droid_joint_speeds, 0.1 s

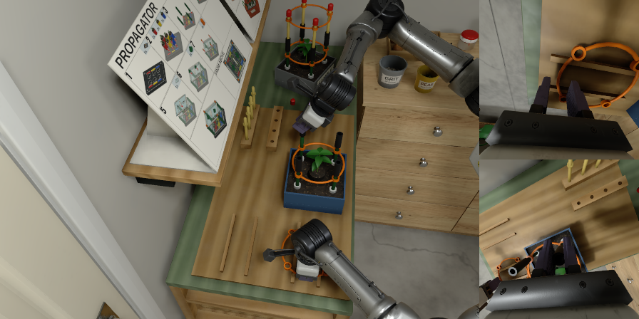R joints 117 47 -111 113 76 -84 95, 550 -262 241, 44 -24 -87, -49 -87 0, 17. L joints 79 25 -85 83 80 -90 43, 586 103 63, 0 0 -100, -26 -97 -1, 30. Torso joints 251. Base. Camera 726 545 1093, 1 -63 -77, -100 7 -7

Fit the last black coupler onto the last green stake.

[-0.08, 0.01, -0.03, 0.05, -0.09, 0.04, 0.07, 1.00, 0.00, 0.00, 0.00, 0.01, 0.00, 0.00, 0.01, 0.68, 0.000, 0.000, 0.000, 0.00]
